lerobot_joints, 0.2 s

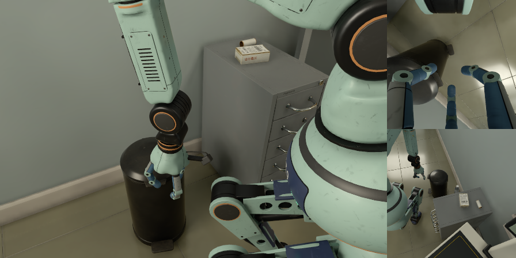R joints 12 50 128 2 -16 -71, 320 -98 391, 7 -8 -99, 53 84 -3, 52, tips 0 -41 147, 26 15 147, -26 15 147. Torso joints 9. Camera 226 451 1005, 4 -79 -61, -100 -5 0
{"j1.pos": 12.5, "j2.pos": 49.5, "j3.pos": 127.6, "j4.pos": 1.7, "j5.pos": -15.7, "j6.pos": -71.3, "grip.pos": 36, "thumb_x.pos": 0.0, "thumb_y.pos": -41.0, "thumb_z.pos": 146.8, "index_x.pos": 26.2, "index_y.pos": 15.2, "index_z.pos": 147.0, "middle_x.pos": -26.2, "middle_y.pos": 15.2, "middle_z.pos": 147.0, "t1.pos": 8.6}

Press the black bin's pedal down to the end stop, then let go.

{"j1.pos": 10.0, "j2.pos": 57.6, "j3.pos": 122.3, "j4.pos": 0.3, "j5.pos": -20.4, "j6.pos": -63.5, "grip.pos": 21, "thumb_x.pos": 0.0, "thumb_y.pos": -29.0, "thumb_z.pos": 146.8, "index_x.pos": 15.2, "index_y.pos": 8.2, "index_z.pos": 147.0, "middle_x.pos": -15.2, "middle_y.pos": 8.2, "middle_z.pos": 147.0, "t1.pos": 8.6}
